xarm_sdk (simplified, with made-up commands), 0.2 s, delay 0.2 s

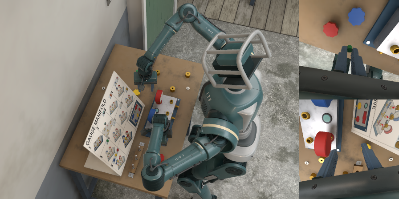R 443 -47 156, -1 1 -100, 94 33 -1, 52. L 278 180 85, -12 -1 -99, 18 -98 -1, 10. Base. Camera 80 984 1784, 17 -51 -85, -95 -30 -1
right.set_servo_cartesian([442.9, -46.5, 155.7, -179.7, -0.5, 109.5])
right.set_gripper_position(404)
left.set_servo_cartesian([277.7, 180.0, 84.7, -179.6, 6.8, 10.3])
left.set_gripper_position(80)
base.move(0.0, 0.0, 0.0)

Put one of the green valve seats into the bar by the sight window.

right.set_servo_cartesian([493.7, -126.8, 133.4, -179.7, 0.0, 125.3])
right.set_gripper_position(218)
left.set_servo_cartesian([295.4, 85.2, 92.2, -180.2, 7.0, 7.5])
left.set_gripper_position(1)
base.move(-0.1, 0.1, 0.0)
